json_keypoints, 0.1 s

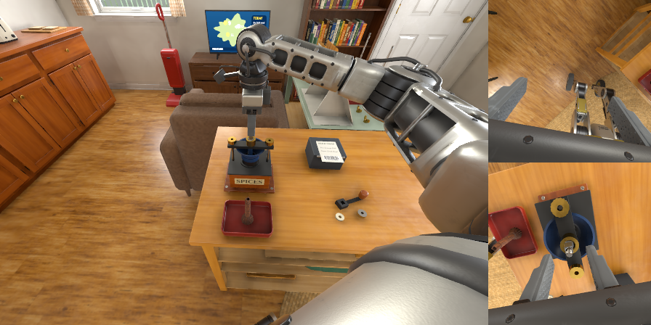R 508 -259 233, 0 0 -100, 87 -49 0, 44. L 417 288 426, 0 0 -100, 0 -100 0, 110. Base. Head -27 46. Camera 112 -36 547, 62 -31 -72, -45 -89 0
{"right": {"points": [508.1, -258.4, 353.1, 480.3, -242.8, 233.0, 536.3, -274.5, 233.2]}, "left": {"points": [416.9, 288.2, 546.4, 416.7, 222.9, 426.5, 416.8, 352.9, 426.3]}, "base": [0.0, 0.0, 0.000], "head": [-0.465, 0.797]}

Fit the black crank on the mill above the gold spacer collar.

{"right": {"points": [484.8, -278.1, 383.1, 457.8, -264.2, 263.1, 512.2, -292.4, 263.2]}, "base": [-0.2, 0.0, 0.000]}
